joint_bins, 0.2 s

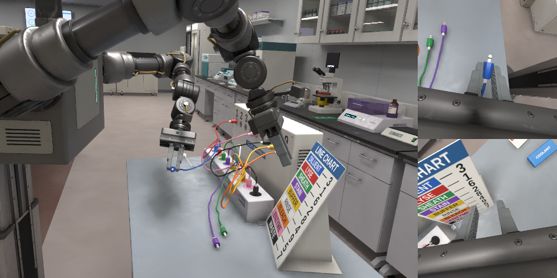R joints 121 14 -120 101 -70 -2 13, 614 -175 292, 44 -16 -88, -34 -94 0, 32. L joints 94 45 -116 133 -28 1 -100, 354 90 172, -12 -70 -71, -99 5 12, 15. Torso joints 811. Base. Camera 373 -883 519, 8 96 -25, 100 -8 5

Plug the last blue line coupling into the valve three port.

128 128 128 128 128 128 128 75 139 144 131 134 127 136 156 1 129 128 128 128
